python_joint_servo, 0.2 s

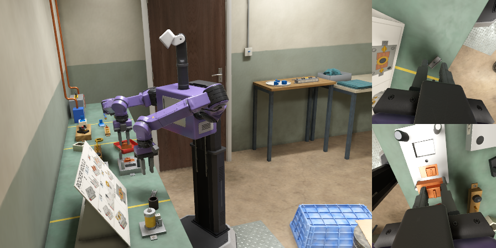R joints 79 38 109 119 -44 -132 61, 415 -93 130, -1 -1 -100, 92 -40 0, 30. L joints 136 46 38 111 -44 -79 -36, 489 238 103, 0 1 -100, -97 24 0, 28. Torso joints 732. Base. Camera 1203 1412 755, -60 -74 -31, -77 64 -4
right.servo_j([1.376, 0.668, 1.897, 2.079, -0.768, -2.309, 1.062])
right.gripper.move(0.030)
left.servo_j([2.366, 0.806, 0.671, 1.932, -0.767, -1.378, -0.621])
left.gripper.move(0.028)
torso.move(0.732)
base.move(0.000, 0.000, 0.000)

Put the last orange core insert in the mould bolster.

right.servo_j([1.342, 0.456, 1.868, 1.905, -0.883, -2.289, 1.077])
right.gripper.move(0.000)
left.servo_j([2.367, 0.807, 0.671, 1.934, -0.768, -1.378, -0.620])
